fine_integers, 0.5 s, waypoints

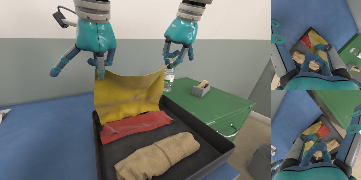R 427 -292 221, 34 0 -94, -94 3 -34, 0, tips 0 -3 119, 98 0 106, 0 9 124, 17 0 79. L 444 -70 210, 34 1 -94, 94 -3 34, 0, tips 0 4 120, 98 0 107, 0 -9 123, 17 0 79. Base. Head -26 26. Camera 159 -40 292, 81 -39 -44, -43 -90 0
42653,-29237,22091,-20006,20601,-3563,0,0,-252,11924,9808,0,10647,0,880,12356,1729,0,7918,44384,-7014,20971,20648,20081,3730,0,0,351,12000,9776,0,10659,0,-926,12298,1719,0,7881,0,0,0,-4495,4500

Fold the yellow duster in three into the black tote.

40087,-29277,20003,-20009,20615,-3560,32,0,109,11686,9738,0,10609,0,282,12033,1732,0,7914,41686,-6992,18888,20656,20084,3730,0,0,-14,11788,9797,0,10670,0,-306,11994,1716,0,7929,0,-1,2,-4482,4494
